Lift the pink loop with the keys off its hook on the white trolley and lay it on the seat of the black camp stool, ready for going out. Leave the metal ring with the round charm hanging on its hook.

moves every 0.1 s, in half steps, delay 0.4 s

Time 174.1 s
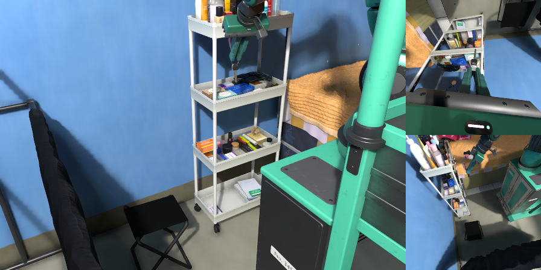C529 R525583535488582556402500480012e574447435

R457568465476532502500
R455570467476532504500
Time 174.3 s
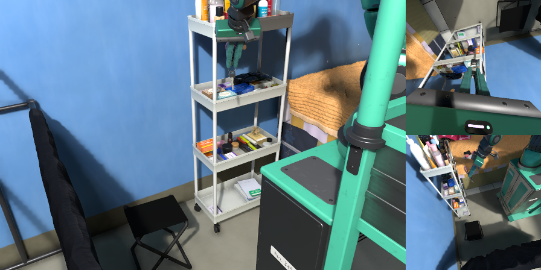C529 R522588531496587550400500492012e568448437

R452576469478534506500
R450580470479534508500
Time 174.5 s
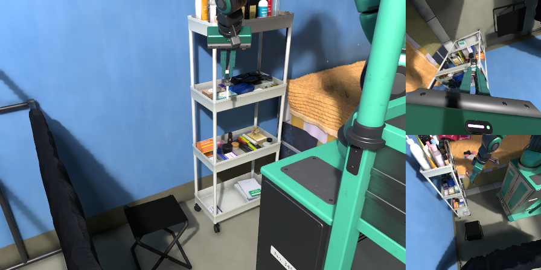C529 R518594527502590543400500504012e561451439

R448582474479532510500
R444586476479532510500
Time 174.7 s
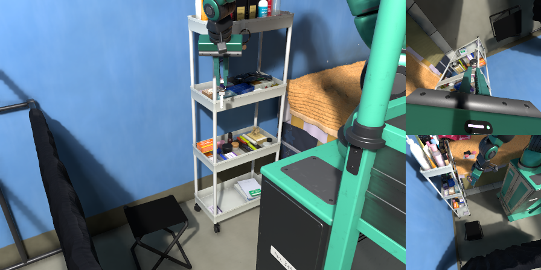C529 R513601524506594535401501516012e554455443

R444588478481532511500
R442592480481534513500e444588582
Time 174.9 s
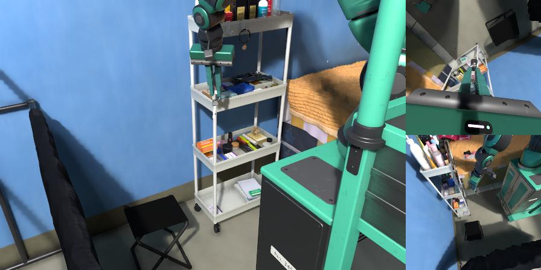C529 R508610520509596527404501528012e547460448

R443590484481534513500
R439594486481534515500
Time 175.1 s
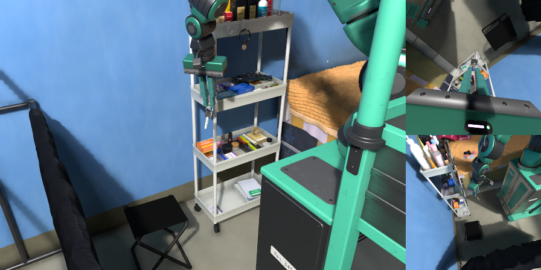C529 R503619518508598518408501539012e541465454

R439598488483534517500
R441596490485532517500
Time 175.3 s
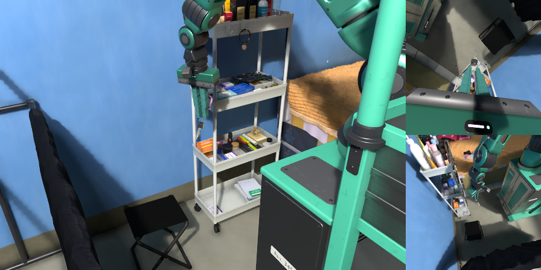C529 R497628516507599510413501550012e536472460

R441596492485532517500
R439598494487532519500
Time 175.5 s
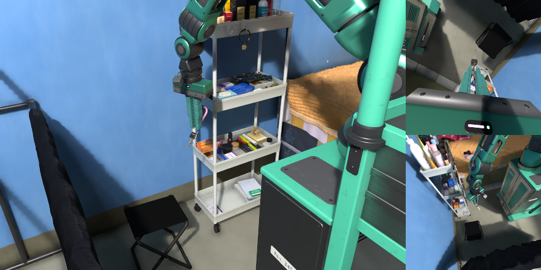C529 R490638514503600503420501560012e532479467

R440598498490534521500
R442600500490534523500
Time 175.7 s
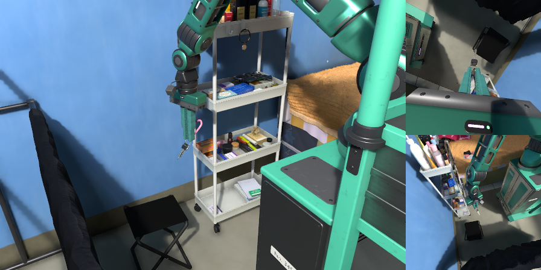C529 R484648513498600497428501570012e529487475

R444598504490534523500
R444596504492534523500e498628558
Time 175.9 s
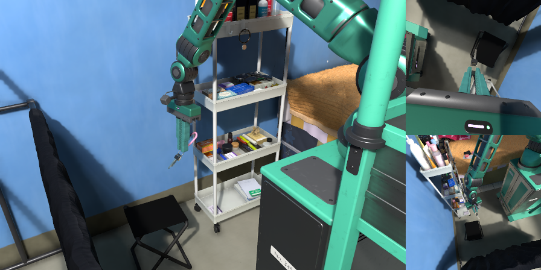C529 R478659513492599492437501577012e528497482

R448594506494534523500e500630550
R450594508496534524500e505632546
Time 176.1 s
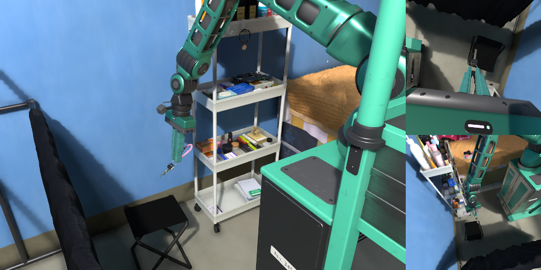C529 R471669512484598489447501585012e527506489

R455594511496534524500e511636541
R459590513498534524500
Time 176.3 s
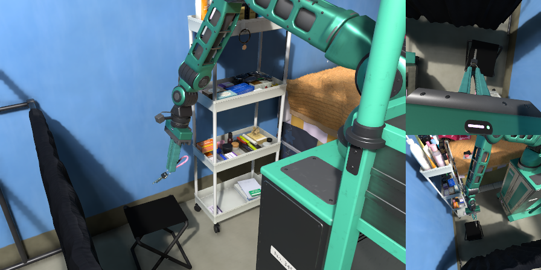C529 R466680513476596487457501590012e527517496

R461588515498534524500
R467582516500532524500
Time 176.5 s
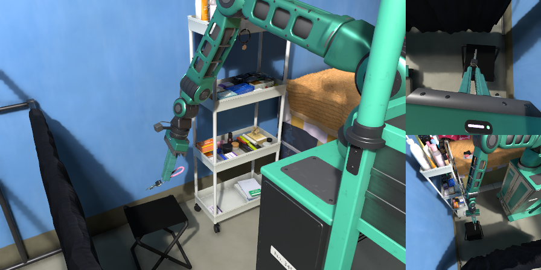C529 R460690513467594488468501595012e527527500

R473572514502530522500
R481556513503526518500
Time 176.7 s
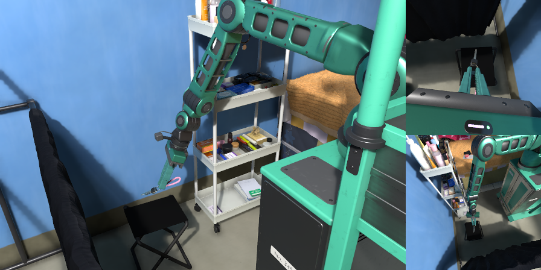C529 R456700515458590491480501598012e528539504

R489538511503518512500
R494524506503512508500
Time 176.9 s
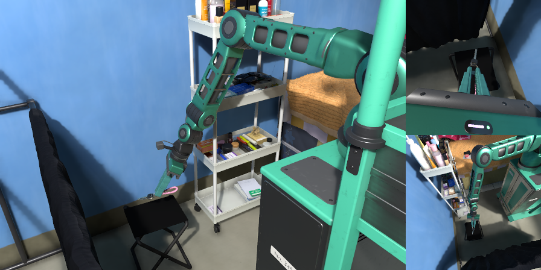C529 R452709516450587495492501600012e530550507

R498508502
R500502500
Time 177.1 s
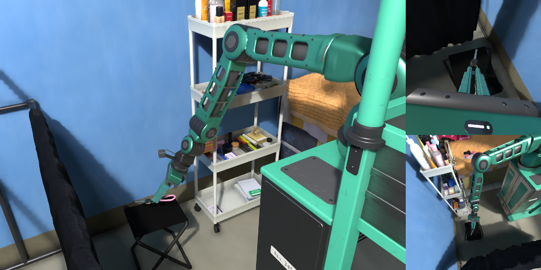C529 R449717517444583501502501600012e532561509

hold
hold
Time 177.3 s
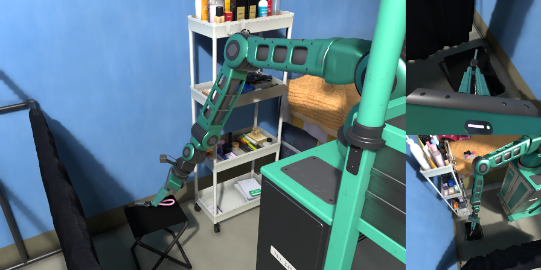C529 R448720519441581504508501600012e533568509

R500502500
R500510500
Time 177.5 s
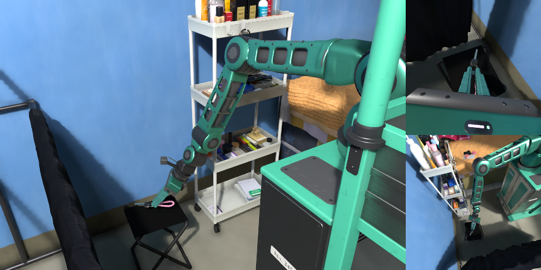C529 R448722519441580506510500600012e534570509

R500522500500500502500
R500528500e495556486
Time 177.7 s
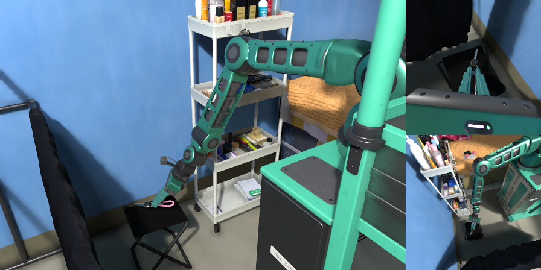C529 R448722519441580506510500600012e533570509

R500532500e495558482
R496528500e497556484
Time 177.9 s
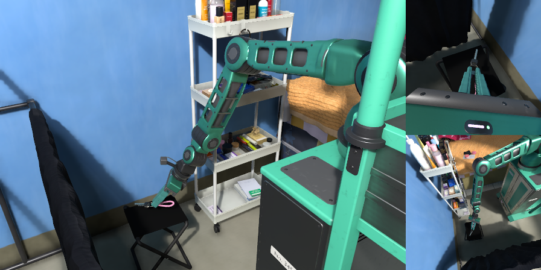C529 R448722519441580506510500600012e533570509

R498526500
R498518498
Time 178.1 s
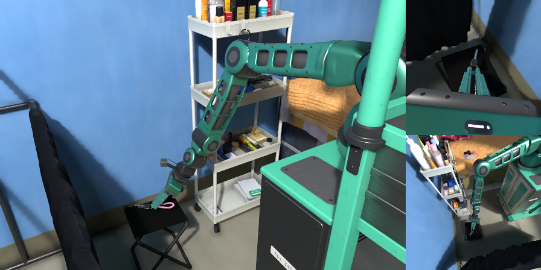C529 R448725519440580505510500600012e534573509

R500514498
R500508500
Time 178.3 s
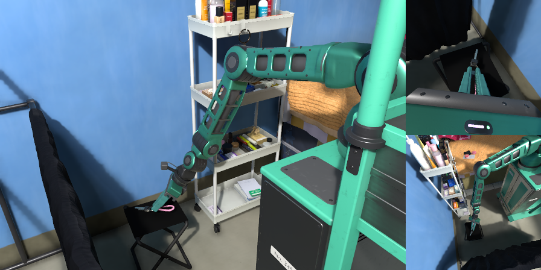C529 R447729519440580505510500600012e533576507

R502508500
R504508498
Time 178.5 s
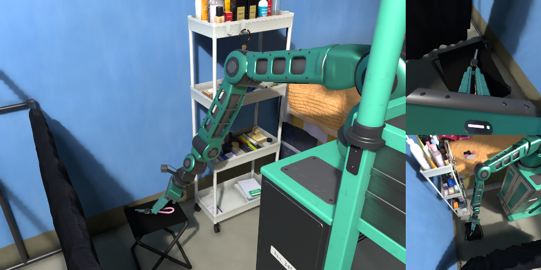C529 R447731519440580506510500600012e533580507

hold
hold
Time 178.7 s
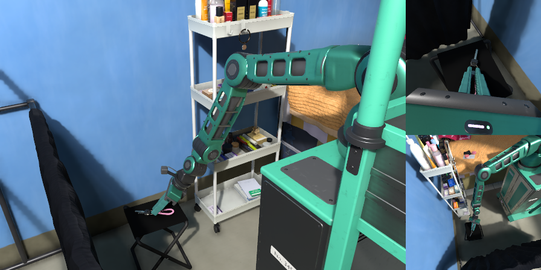C529 R447732519439579506510500600012e533582506

R504506498500500496532
hold
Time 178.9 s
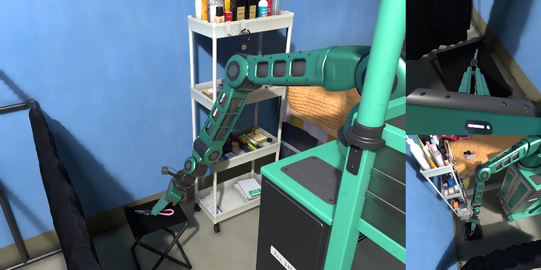C529 R447733520439579506510500600012e534583506

hold
hold
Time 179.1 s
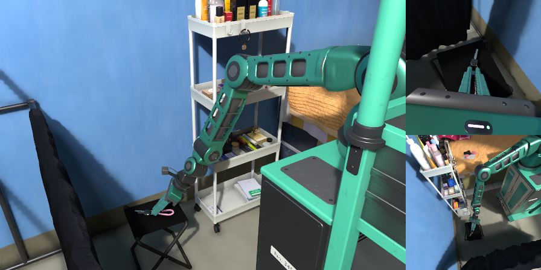C529 R447733520438579506510500600012e534583506

hold
hold
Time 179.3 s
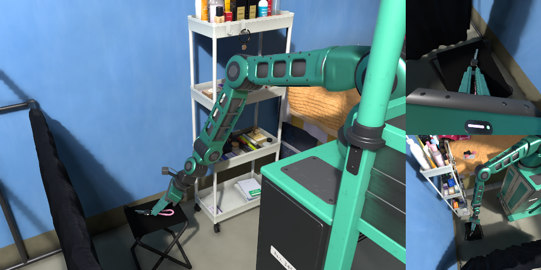C529 R447733520438578506510500600012e534583506

R502498498
R502490498500500498500
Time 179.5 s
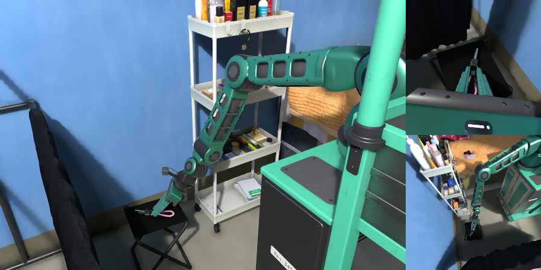C529 R447734520439579506510500600036e534583506

R504480498
R510462499
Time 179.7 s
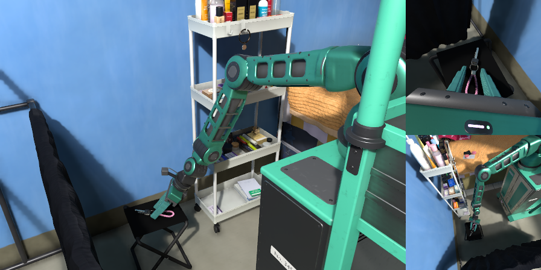C529 R447734519439579506510500600044e533583506

R516446499
R520430497
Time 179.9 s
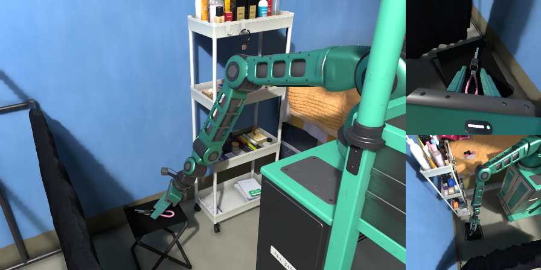C529 R447734519440580506510500600044e533583506

R524424496
R524428496e509446511
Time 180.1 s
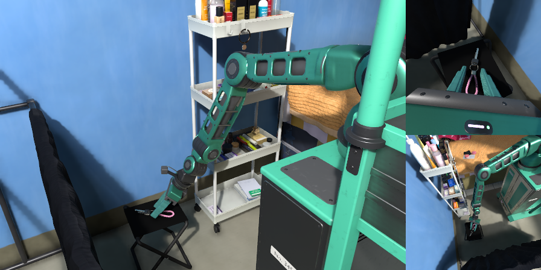C529 R447732519440580506510500600044e533581506

R524432496e507450510
R520448497
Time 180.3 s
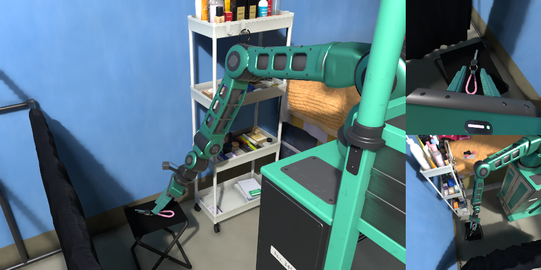C529 R449725519440580506510500600044e534576508

R516462499
R508478497
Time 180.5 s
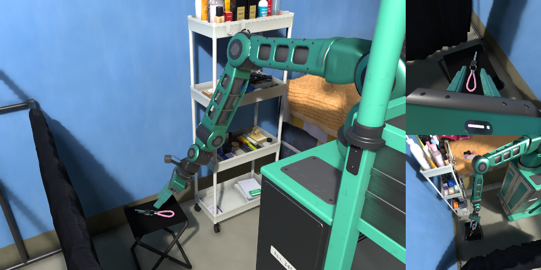C529 R452718519440580506510500600044e535568511

hold
hold
